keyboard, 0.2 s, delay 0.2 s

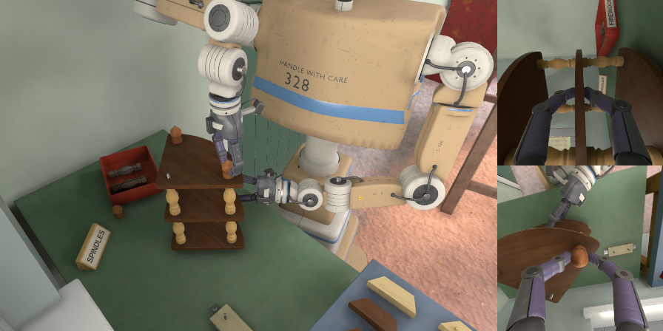R -44 511 587, 0 100 0, 49 0 -87, 22, tips 0 -21 146, 0 18 147. L -74 665 677, -99 -1 11, -1 100 0, 5, tips 0 11 145, 0 -11 145. Base. Camera 802, 0 66 75, 100 0 0

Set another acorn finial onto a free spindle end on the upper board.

R> d1 f1 e7 x14 L> x5
